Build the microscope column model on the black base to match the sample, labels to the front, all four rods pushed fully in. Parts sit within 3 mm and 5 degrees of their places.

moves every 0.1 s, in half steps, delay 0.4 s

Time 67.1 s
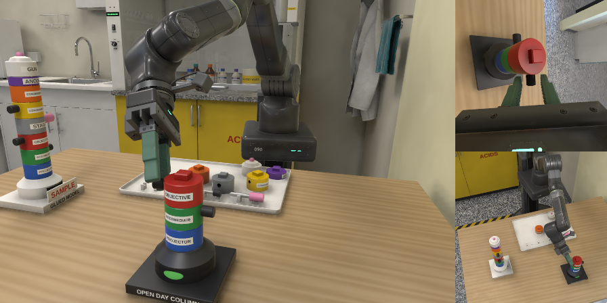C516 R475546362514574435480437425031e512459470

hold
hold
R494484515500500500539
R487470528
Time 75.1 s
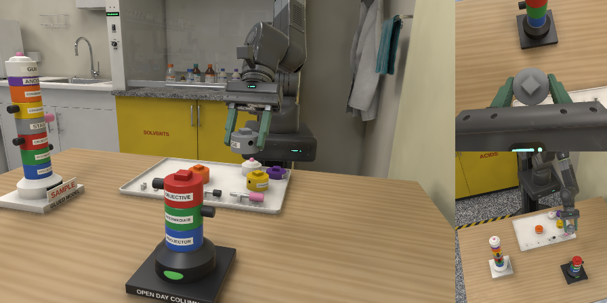C516 R508542404481582445405500533055e541429496

R490468434500464500500
R486468433500462500500
R482470434498462500500
R478474436498462500500
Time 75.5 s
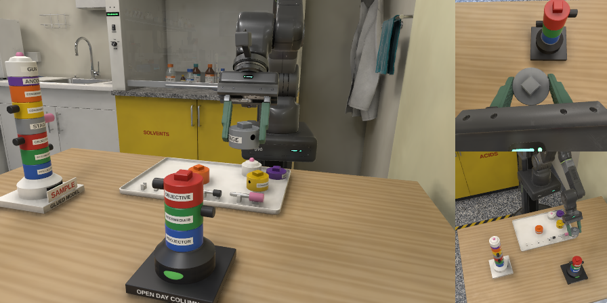C516 R507537393492582443401500513055e539431494

R476478437500464500500
R469484438500464500500
R463490441498464500500
R449504449498466500500
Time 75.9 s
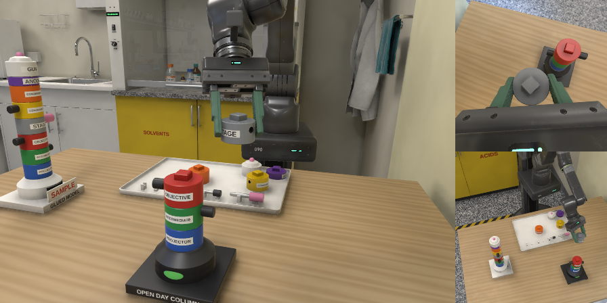C516 R504530378508582443401500485055e532437486

R442518458498468500500
R451530476498478500500
R466536495
R483520503500498502500
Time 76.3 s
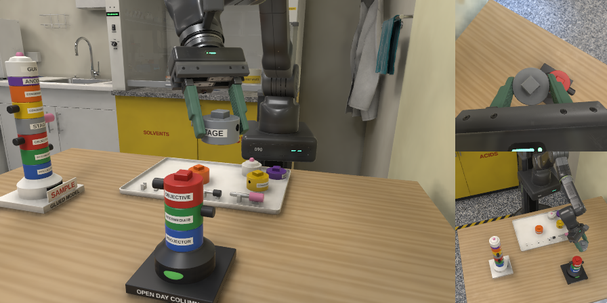C516 R497527364524582448409500458055e523450474

hold
R504498503500500500500
hold
hold
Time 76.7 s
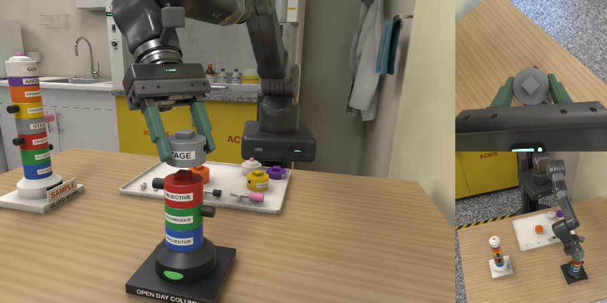C516 R486534357533582453417500443055e514466465

R504500501
R504504501
R504510501
R504516503
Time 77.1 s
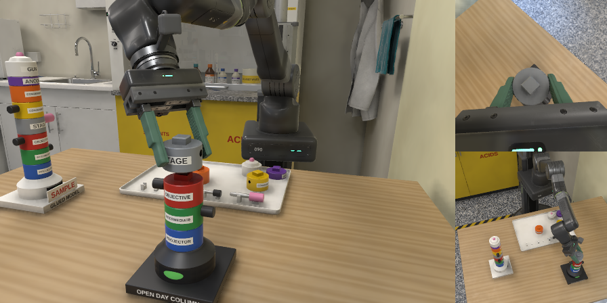C516 R486535358533582453418500443055e513466464

R502518502
R502514502
R502508502
hold
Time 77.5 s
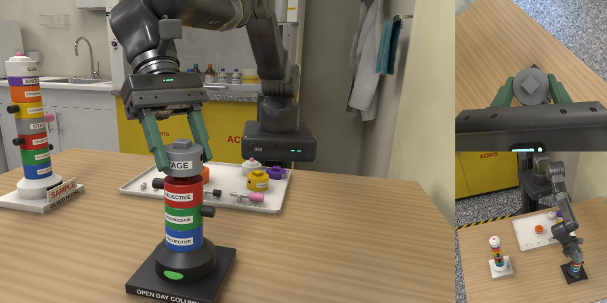C516 R486537358533582453418500443055e513467464

hold
hold
R502502502500500500513
hold
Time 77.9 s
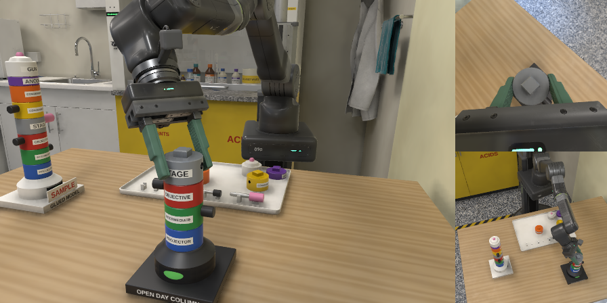C516 R486539358533582453418500443055e513468464

hold
hold
hold
R504496503
R501484504
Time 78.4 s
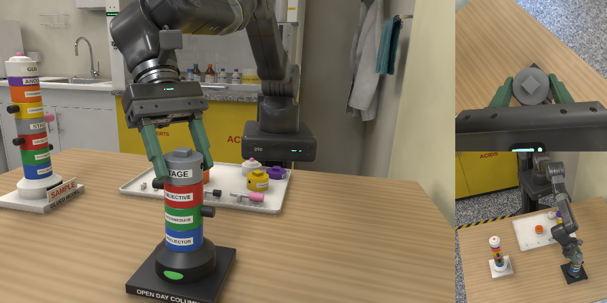C516 R486540358533582453418500443068e513468464

R496458510
R494442515
R494442515
R494458511
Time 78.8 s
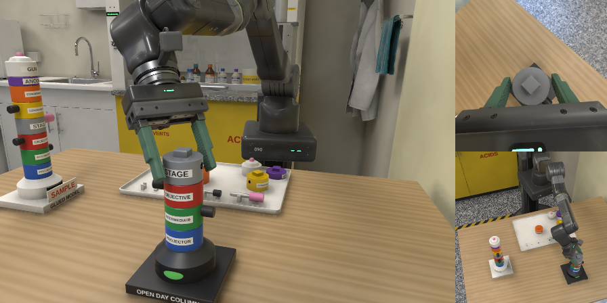C516 R486540358533582453418500443068e513468464

R497482506
hold
R502498502
hold
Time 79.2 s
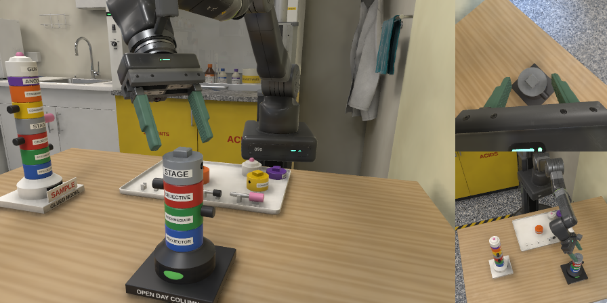C516 R484529360533582453418500443068e513463467

hold
R516494525502496502460
R531494549505492509460
R538506565507488517460
R541526571510482524500
R543536574510480526500
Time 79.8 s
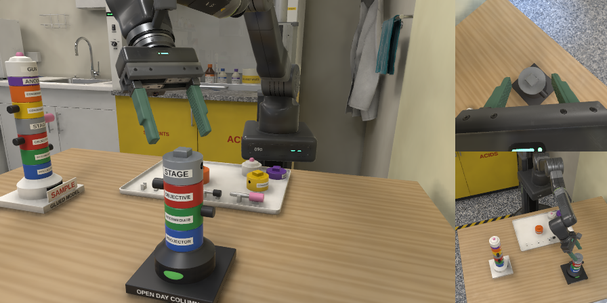C516 R484528360533582453418500443068e513462467

R543538574510480528473
R541542573510480528500
R541544573507480530500
R539546573507480530500
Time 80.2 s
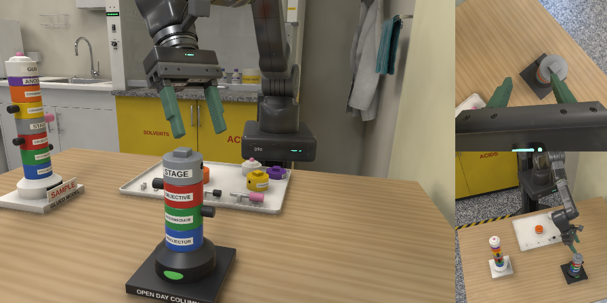C516 R491530373527588460424494435053e520450475

R539546573505482529500
R539548571503482531500
R539548573501482533500
R539552573501484533500
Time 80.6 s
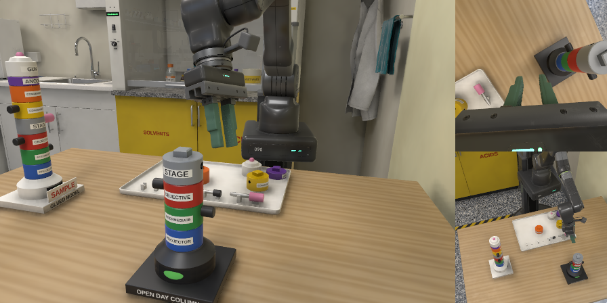C516 R500540389513594468437483424026e529441482

R537552571499486530500
R533548562498486526500
R528540551497488522500
R522534540497492518500
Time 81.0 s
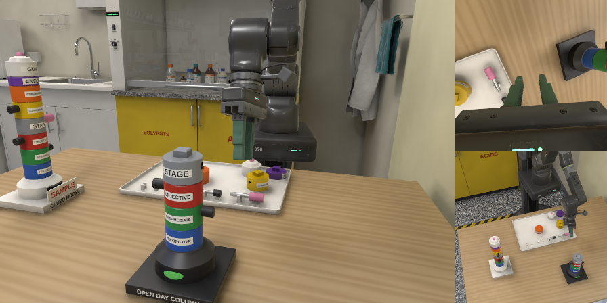C516 R508551405494596471454472416026e538435488

R517530531496494514500
R512534524497496508500
R509538520499498504500
R505526509
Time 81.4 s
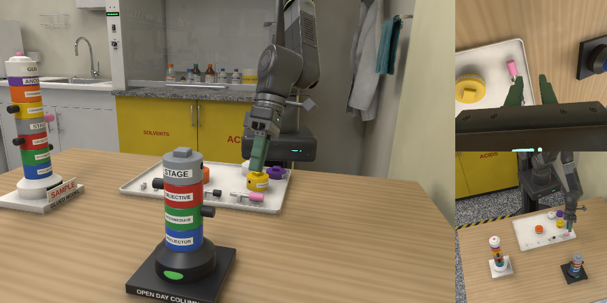C516 R516561419478592468470463412026e545433489

hold
R500498502
hold
R498502500
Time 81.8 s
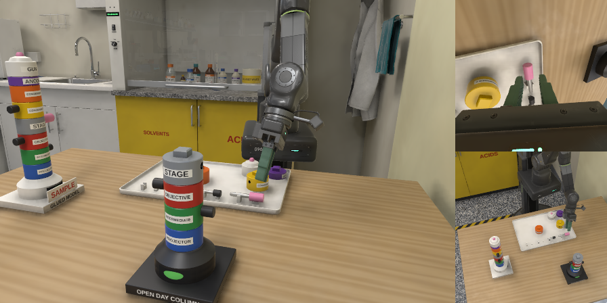C516 R519569424472590467475460412026e543436485

R493518493498498500500
R488532488
R485532490
R491524492
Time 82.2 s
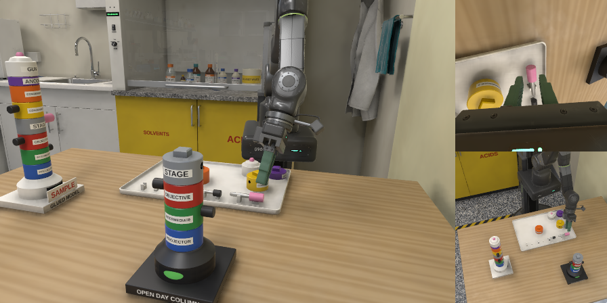C516 R519570425472590466475460412026e542437484

R496512497
hold
hold
R502498502500500500473
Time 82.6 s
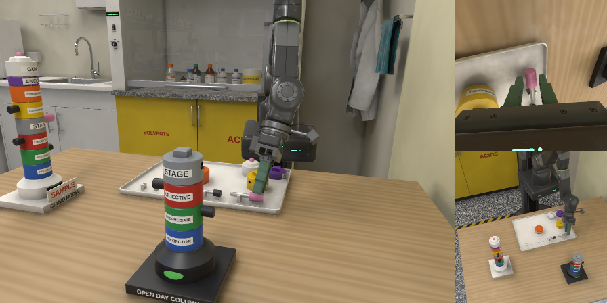C516 R517576422473590466476459412026e537441480

hold
hold
hold
hold
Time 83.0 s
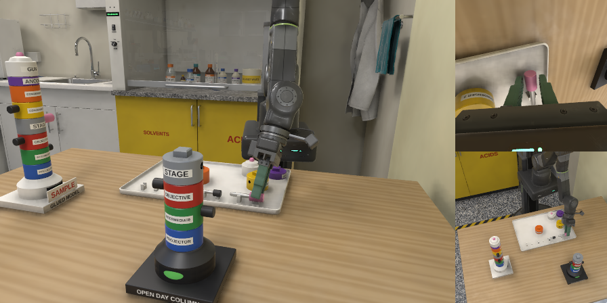C516 R517578422473590466476459412026e536442478

hold
R500496502
R502484502
R502468500
R500452486498500500500
R499444465496500501500
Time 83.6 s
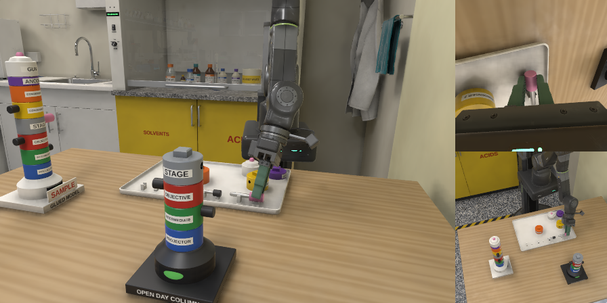C516 R517578422473590466476459412018e536442478

R499440441491500503500
R498440425489502504500
R495444416489502504500
R494446412489500504500
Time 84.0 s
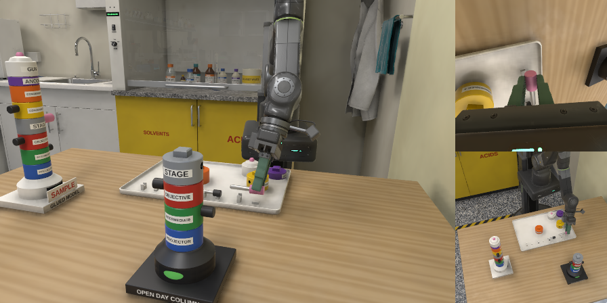C516 R517572420473590465476459412018e540439482

R494448410487500504500
R494450410487500504500
R492454410487500504500
R491456407487500504500
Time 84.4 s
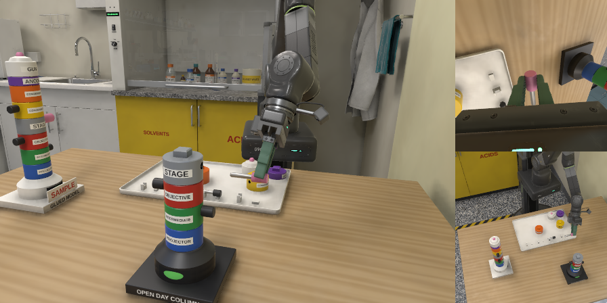C516 R516559404471587459476452415018e545437484

R491456407487500504500
R491456407488500502500
R488460409488500502500
R486466413489500504500
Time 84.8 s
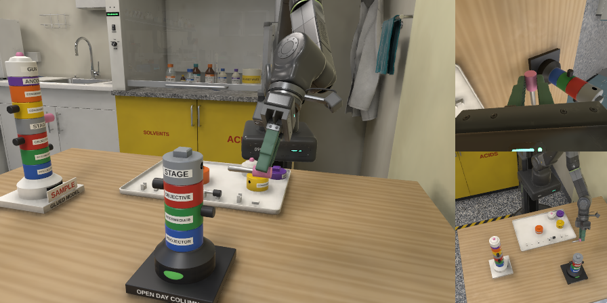C516 R515549384469582452478444420018e546440480

R480478436491500503500
R475490464
R482496487
R494498497
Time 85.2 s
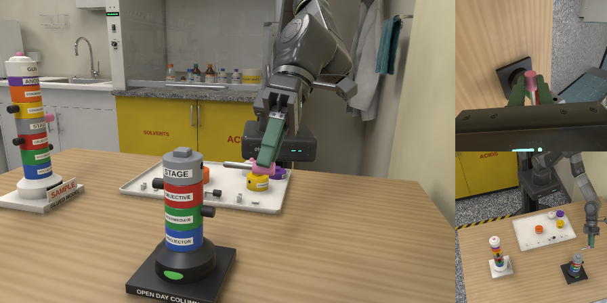C516 R513540363467577445479437425018e546447472

hold
hold
hold
hold
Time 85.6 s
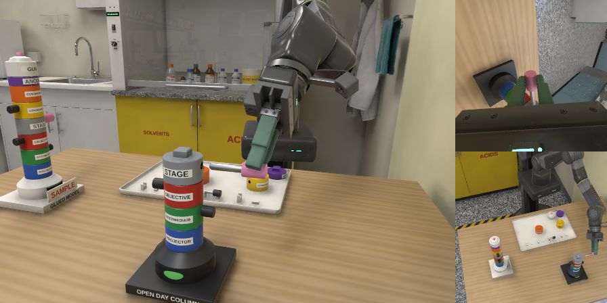C516 R508537353467574442480434427018e544453467

R499498504
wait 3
R497498504500500502509
R495498503500498502500
R489498504
R485498506
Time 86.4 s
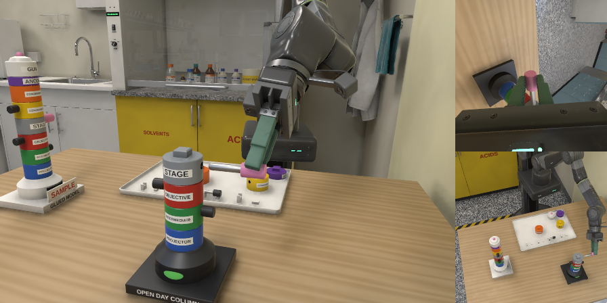C516 R508537353467574442480434427018e544453467

R485498508
R483498507
R472498510
R462498512
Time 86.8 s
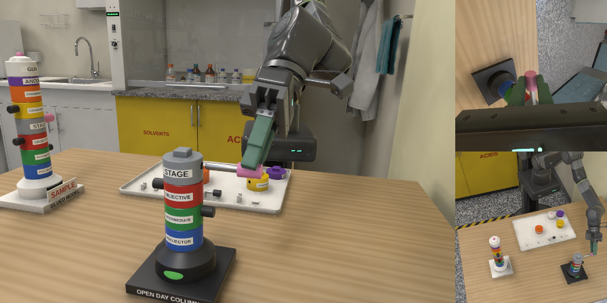C516 R507537353466574442481434427018e544453468

R461498514
R468498511500500500509
R478498509
R485498506
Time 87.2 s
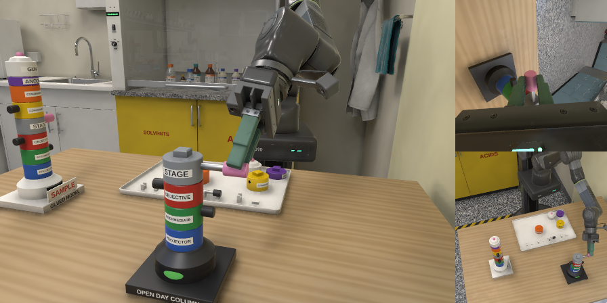C516 R501537355467574442481434427019e541452468

R493498503500500500509
hold
hold
R502498502500500500516
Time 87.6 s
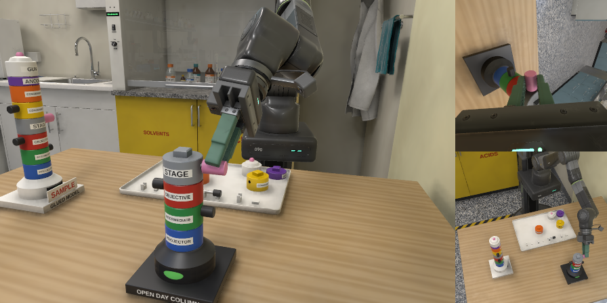C516 R495537356467574442481434427019e538452469

hold
hold
R500498502
hold
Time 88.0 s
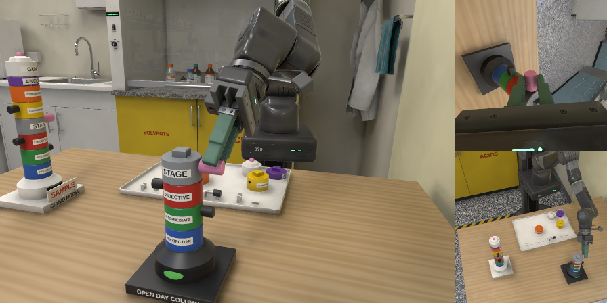C516 R494537356467574442481434427030e537452469

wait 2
R515484510500500500535
R529470523
R536460542503502496500
R533462560506504491500
R531474582509504483500
R531492598514506476500
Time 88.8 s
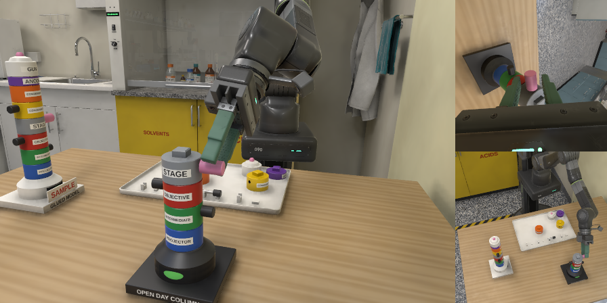C516 R495536357467574442481434427035e538451470

R528506606515508472500
R524516605513508470500
R521522607513510470500
R522526605511512467500
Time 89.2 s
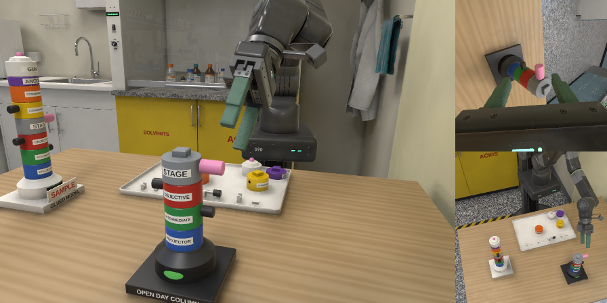C516 R503529370471579445475439425070e541440480

R520530602509512467500
R520532600507512467500
R519534598505514466500
R517536594503516466500
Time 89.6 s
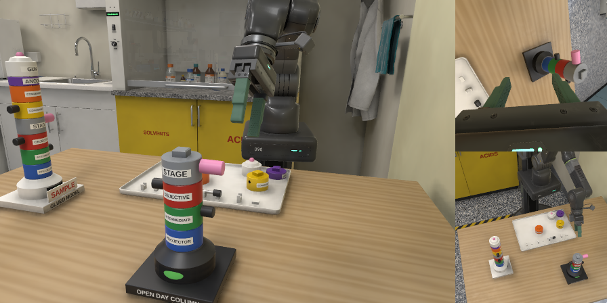C516 R508532393486588455458453422070e541431493

R518540590503516468500
R517542586501516468500
R515544581499516467500
R514548577497516469500
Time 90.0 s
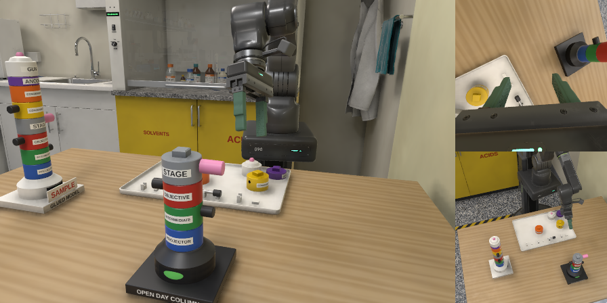C516 R513539415505591460441470425070e539425503

R515558569497516471500
R515566557496516475500
R511566534499510484500
R508556513499504492500
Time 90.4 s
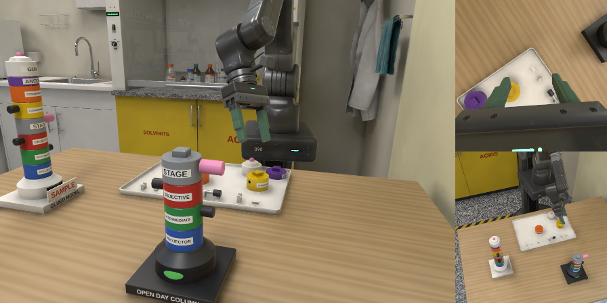C516 R516549434522588458426487434070e534424508

R506532503
R502510500
R502500502
hold
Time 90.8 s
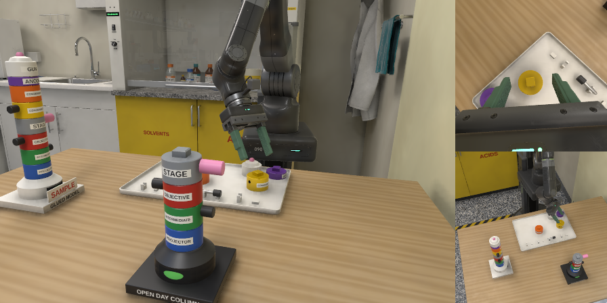C516 R519563446532582453418499442070e524428503

R502502500
R505526495
R509552491502500500500
R508552491
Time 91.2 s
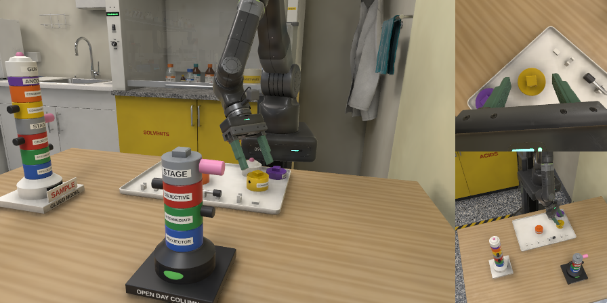C516 R519567446533582453418500443070e521431499

R505538493
R502518498
R502504502
hold
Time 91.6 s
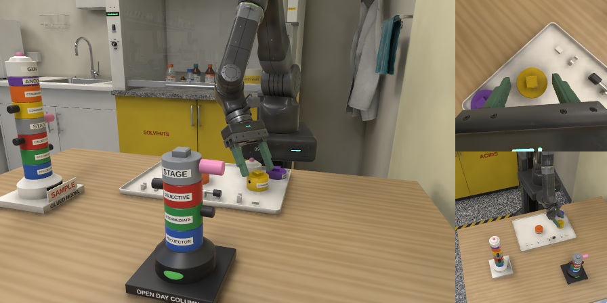C516 R520573445533582453418500443070e519435494

hold
R502498500500500502460
R502498500500500502460
R502498502500500500460
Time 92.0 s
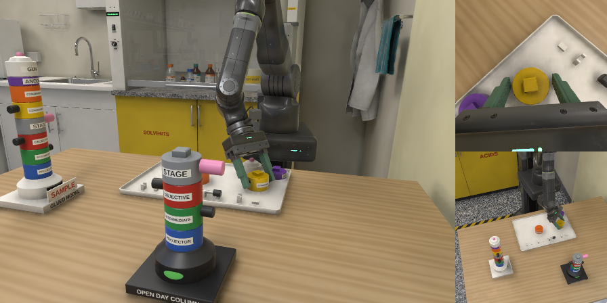C516 R521578443533582453418500443070e517439489

hold
R502500502500500500460
R502500502500500500490
R502496502500500500490
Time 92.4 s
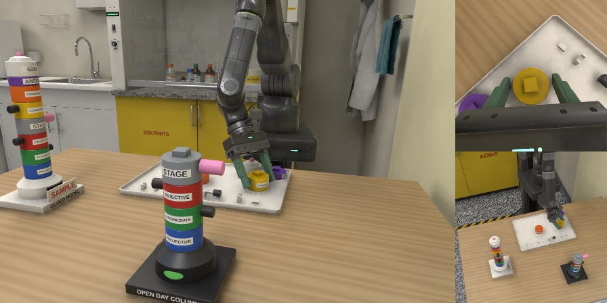C516 R521578443532582453418500443070e517438489

R502476502500500500490
R500450498
R494432485498504500500
R485424465500510500500
R476424446500520500500
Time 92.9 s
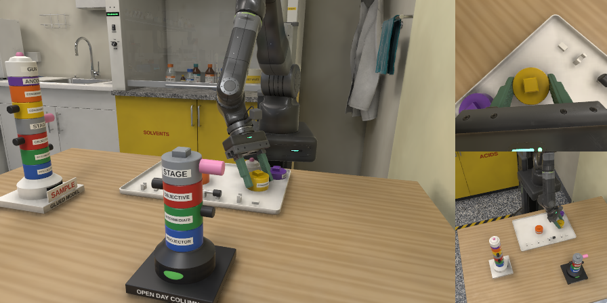C516 R521578444532582453418500443055e517438489

R471430430500526500500
R468438422500528500500
R465442417498530502500
R463446415498530502500
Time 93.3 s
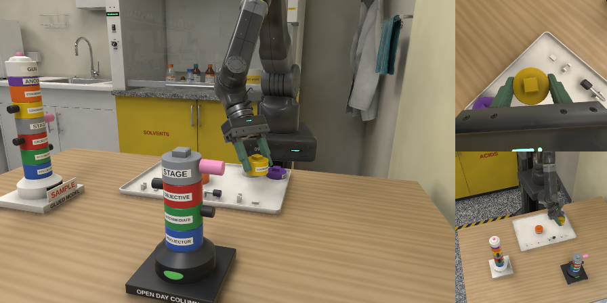C516 R519565440531582452416500446055e524430498

R463448415500530500500
R463452415500530500500
R463452415498530500500
R461454415498530500500
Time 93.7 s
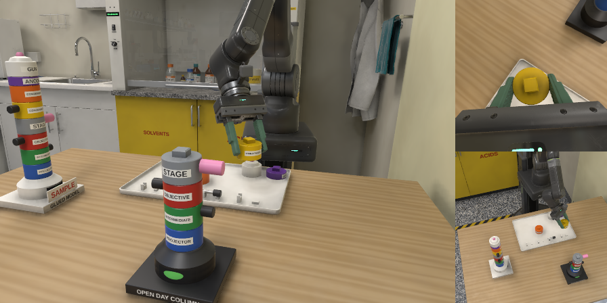C516 R512551423520582447407500465055e530427502

R461458413498530500500
R461458413498530502500
R461460413500530502500
R461462413500530500500
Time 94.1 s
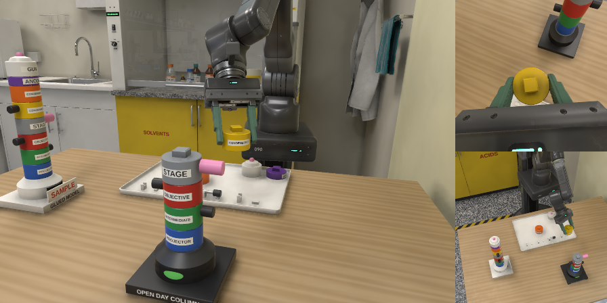C516 R503540403508582444401500486055e532429498

R459466412498530500500
R459468412498528500500
R463472415500524500500
R472492437500514502500
